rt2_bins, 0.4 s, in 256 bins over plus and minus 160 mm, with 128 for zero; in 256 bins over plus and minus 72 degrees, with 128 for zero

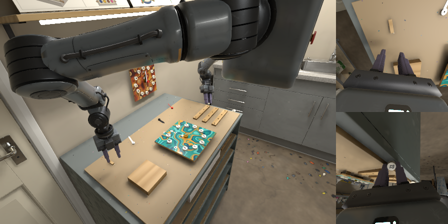R 379 -453 24, -37 48 -79, -45 -84 -30, 23. L 451 338 103, 0 0 -100, -36 -93 0, 36. Base. Camera -86 584 633, 55 -66 -52, -79 -61 -7

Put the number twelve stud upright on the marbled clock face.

0 131 125 158 128 125 132 254 128 128 128 128 128 128 157 128 128 128
